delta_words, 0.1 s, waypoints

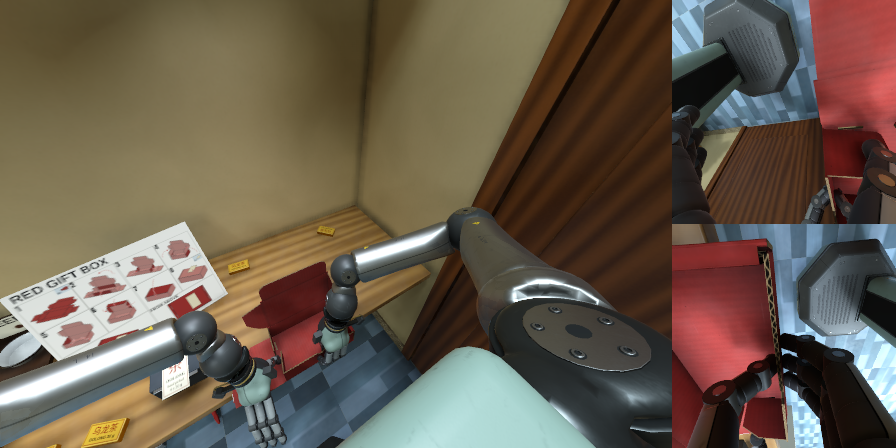R -26 725 262, -17 98 -12, 51 -2 -86, 0, tips 0 -12 144, 23 4 146, 0 3 147, -23 3 146. L -150 720 154, 34 94 -9, -14 15 98, 126, tips 0 88 137, 23 -87 139, 0 -87 139, -23 -87 139. Base. Camera 1549, 0 66 75, 100 0 0

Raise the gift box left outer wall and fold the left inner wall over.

R near 1 tipaway 0t500520489i500489495m500489495r500489495 L right 17 away 5 tipaway 0t500500501i500499500m500500500r500500500 B500500500
